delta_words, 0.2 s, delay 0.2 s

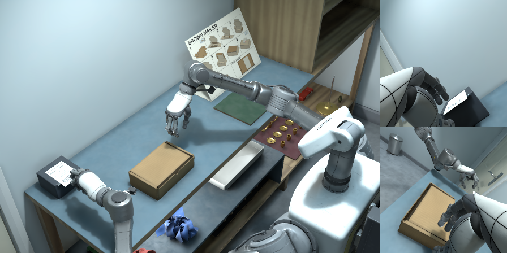R -63 1152 1363, 0 100 -1, -68 0 -74, 36, tips 14 25 134, 26 77 136, 7 77 135, -11 43 71. L -407 1194 1122, -57 69 46, 53 73 -43, 37, tips 14 -25 134, 25 -77 135, 7 -78 135, -11 -43 71. Base. Camera 1289, -1 64 77, 100 2 0

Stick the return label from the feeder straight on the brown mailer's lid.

R right 1 tipaway 0 open 1t500500500i500500500m500500500r500500500 L left 2 down 4 away 3 tipaway 1 tipleft 1 open 1t500500500i500500500m500501500r499500500 B500500500
